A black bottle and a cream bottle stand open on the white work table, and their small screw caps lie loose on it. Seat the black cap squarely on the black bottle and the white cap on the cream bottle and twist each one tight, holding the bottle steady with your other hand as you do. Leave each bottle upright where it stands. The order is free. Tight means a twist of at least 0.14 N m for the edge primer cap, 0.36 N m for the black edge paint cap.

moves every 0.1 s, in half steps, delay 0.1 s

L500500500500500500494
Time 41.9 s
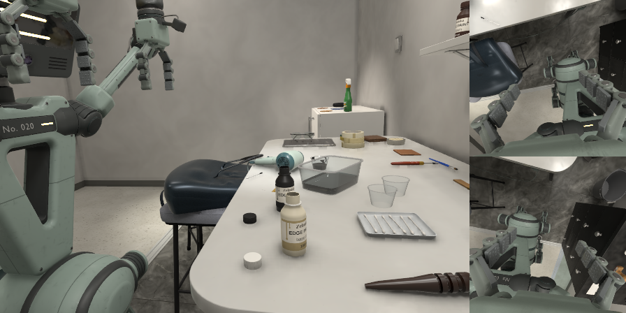C512 R433494364500600500478500402116e376454304 L451496442500600500479500402116e425453521

R510510501500498494500 L511510491500488500500
R527524502496492484494 L528524475500470500483
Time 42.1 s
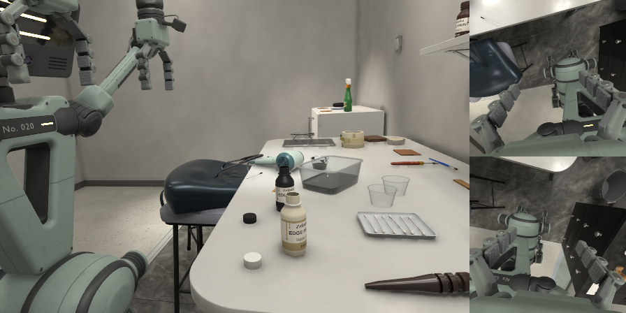C512 R434495364502600500479501402116e377454304 L452496441500600500483500402116e425452520

R548540502495488475500 L551540457500450500500
R564554503495484467490e504518487 L567554443500434500475
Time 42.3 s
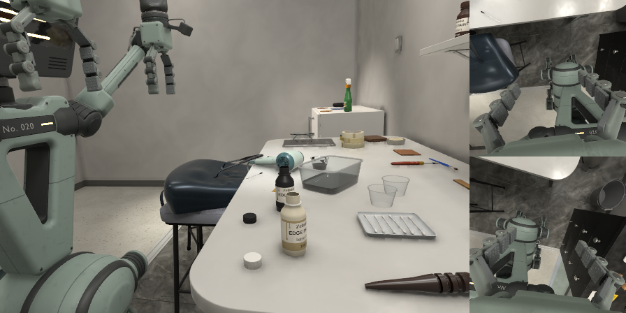C512 R439499365511599498484500401116e378456303 L458501436500600500501500400105e428451515

R570560502497482461500e501524482 L575562437500426500500e549498433
R575562502498480458490e503530478 L577562433500422500487
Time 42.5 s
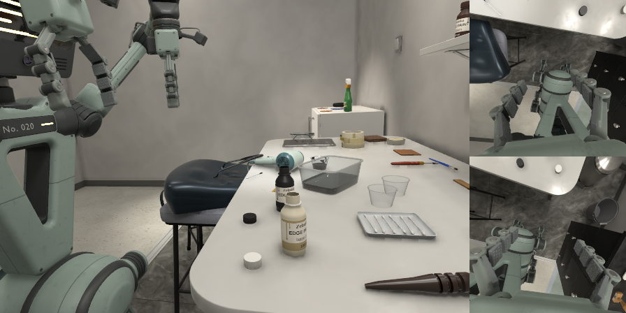C512 R445504365522598497489500401107e378457302 L464506431499600501522501403089e430450511

R578564505499480456500 L579564434499422498500
R576564504501480456496 L577562433499422498484e551516428
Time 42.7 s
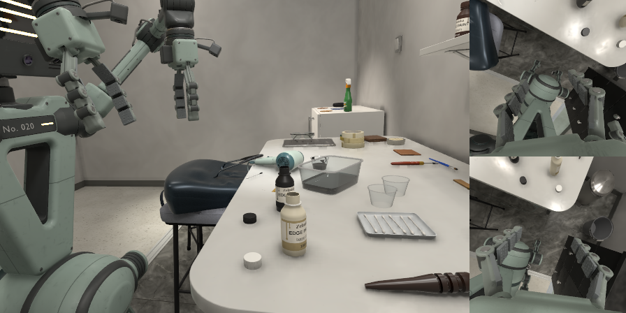C512 R456513365541591499498500400102e379462299 L475515422499600501557501418078e438450498

R576564504503480457500 L576562435499422498500e554528426
R576564504505480457496 L579564434499422498485e554538426
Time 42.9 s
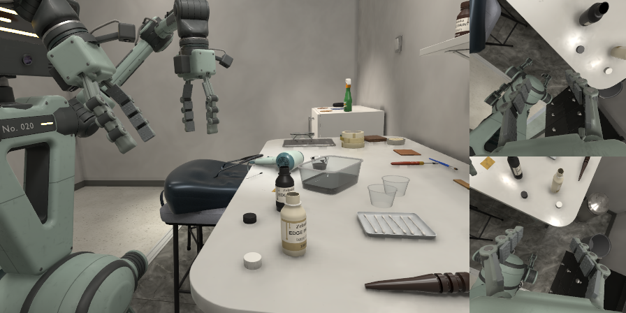C512 R465520366555584503506500400098e380467296 L483522415499600501579501438068e444453489

R574562506506480458500 L576566435499422498500e548540425
R573560507508480461500 L575570437499424498493e537536419
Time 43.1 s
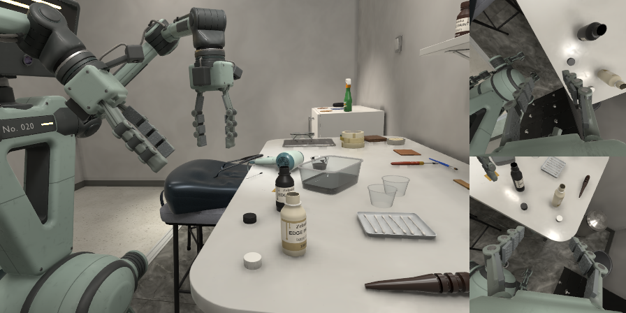C512 R473527366567574509513500401094e382473293 L491529407499600501594501465058e450458480

R569556508507484464500 L565576444499430498500e530536423
R562552508507488471500 L551584455499438498500e525540437
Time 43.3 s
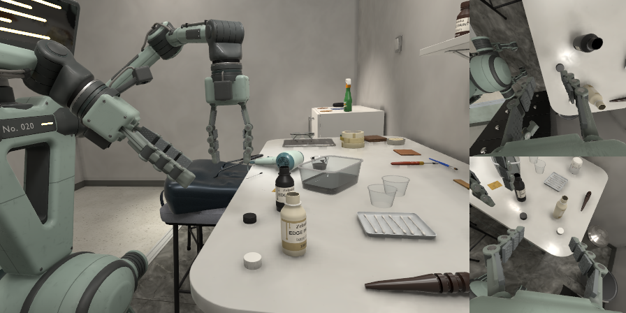C512 R481534367575564515520500402094e385479291 L499537401499600501600501491056e454462471

R550542509505490483500 L536576469499452498500e519534458
R536528507502496492497 L522556482499468498500e512524474
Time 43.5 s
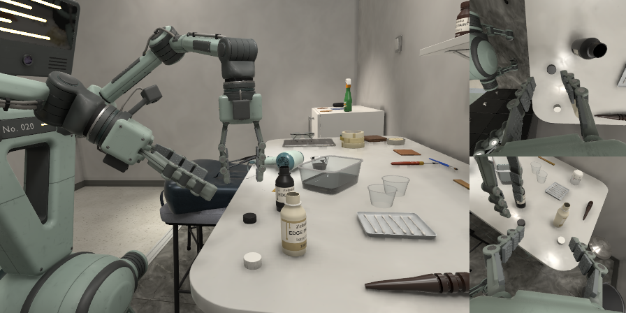C512 R487539368579559519524500403094e388483290 L503546397499600501599501511056e456467465

R520514504501500496497 L511530493499482498500
L503510497
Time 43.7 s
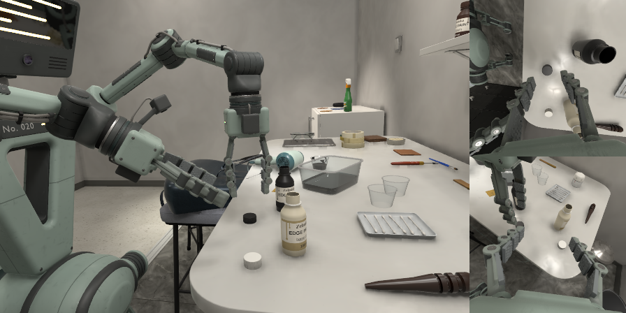C512 R489541369580557520524500403094e391484291 L504550396499600501598501518056e457469463

R502500499
hold
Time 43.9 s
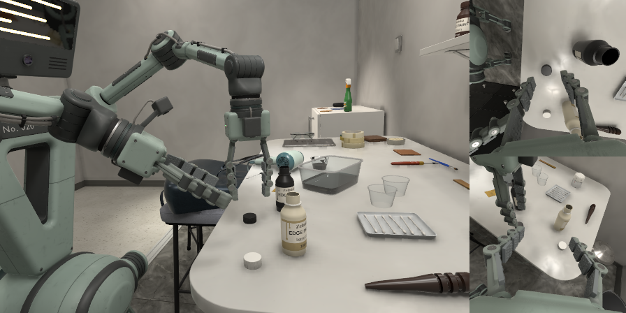C512 R489541368580557520524500403091e391485291 L504550396500600500598500519056e457469463

hold
hold
L498518501498500499494
